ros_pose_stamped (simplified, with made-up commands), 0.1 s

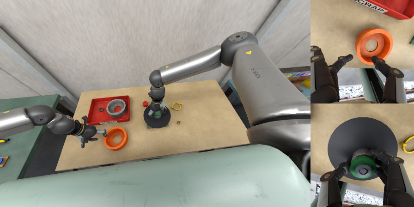R 461 -64 115, 0 0 -100, 47 -88 0, 51, tips 0 -33 144, 23 26 146, 0 36 146, -23 27 146. L 346 294 112, 3 -22 -98, 17 -96 22, 45, tips 0 32 145, 23 -99 132, 0 -31 146, -23 -103 129. Base. Head -7 56. Camera 126 -7 743, 55 -7 -83, -13 -99 0
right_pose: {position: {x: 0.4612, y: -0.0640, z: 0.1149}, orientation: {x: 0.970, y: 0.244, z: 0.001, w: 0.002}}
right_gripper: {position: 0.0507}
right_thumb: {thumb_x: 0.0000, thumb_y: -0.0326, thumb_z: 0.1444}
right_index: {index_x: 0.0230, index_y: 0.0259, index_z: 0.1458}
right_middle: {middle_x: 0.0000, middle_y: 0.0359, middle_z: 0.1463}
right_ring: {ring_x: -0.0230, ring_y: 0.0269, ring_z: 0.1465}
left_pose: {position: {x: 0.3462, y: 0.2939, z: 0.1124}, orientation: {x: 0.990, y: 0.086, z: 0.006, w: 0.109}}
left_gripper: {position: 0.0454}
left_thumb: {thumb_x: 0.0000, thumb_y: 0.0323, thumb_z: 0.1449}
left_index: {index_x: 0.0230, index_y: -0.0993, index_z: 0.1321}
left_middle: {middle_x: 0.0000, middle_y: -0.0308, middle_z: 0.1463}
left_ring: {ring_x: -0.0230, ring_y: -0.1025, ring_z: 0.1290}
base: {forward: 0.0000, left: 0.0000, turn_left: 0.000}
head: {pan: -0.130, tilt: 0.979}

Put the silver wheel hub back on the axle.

right_pose: {position: {x: 0.4611, y: -0.0639, z: 0.1088}, orientation: {x: 0.970, y: 0.244, z: 0.002, w: 0.002}}
right_gripper: {position: 0.0361}
right_thumb: {thumb_x: 0.0000, thumb_y: 0.0023, thumb_z: 0.1309}
right_index: {index_x: 0.0230, index_y: 0.0119, index_z: 0.1418}
right_middle: {middle_x: 0.0000, middle_y: 0.0084, middle_z: 0.1378}
right_ring: {ring_x: -0.0230, ring_y: 0.0127, ring_z: 0.1431}
left_pose: {position: {x: 0.3460, y: 0.2939, z: 0.1125}, orientation: {x: 0.990, y: 0.086, z: 0.006, w: 0.109}}
left_gripper: {position: 0.0462}
left_thumb: {thumb_x: 0.0000, thumb_y: 0.0330, thumb_z: 0.1447}
left_index: {index_x: 0.0230, index_y: -0.1032, index_z: 0.1283}
left_middle: {middle_x: 0.0000, middle_y: -0.0314, middle_z: 0.1462}
left_ring: {ring_x: -0.0230, ring_y: -0.1024, ring_z: 0.1292}
base: {forward: -0.0001, left: -0.0001, turn_left: 0.000}
head: {pan: -0.132, tilt: 0.977}
